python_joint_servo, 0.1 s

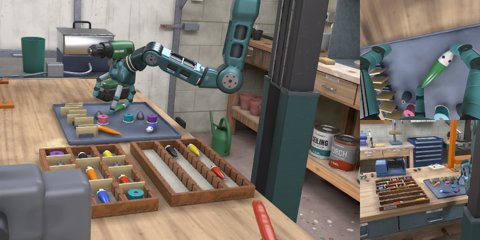R joints 8 -2 113 -24 -55 -154, 485 -112 33, 31 -18 -93, -81 47 -36, 118, tips 0 -66 153, 59 34 153, -59 34 153. Torso joints 770. Base. Camera 538 1486 490, -18 -94 -30, -98 16 8
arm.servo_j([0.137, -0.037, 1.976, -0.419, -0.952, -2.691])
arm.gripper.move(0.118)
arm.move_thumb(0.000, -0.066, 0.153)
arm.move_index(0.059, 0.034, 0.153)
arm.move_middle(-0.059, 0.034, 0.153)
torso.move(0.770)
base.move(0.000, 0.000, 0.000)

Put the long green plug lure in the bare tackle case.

arm.servo_j([0.135, -0.031, 2.008, -0.411, -0.986, -2.709])
arm.gripper.move(0.096)
arm.move_thumb(0.000, -0.060, 0.154)
arm.move_index(0.046, 0.027, 0.153)
arm.move_middle(-0.047, 0.028, 0.153)
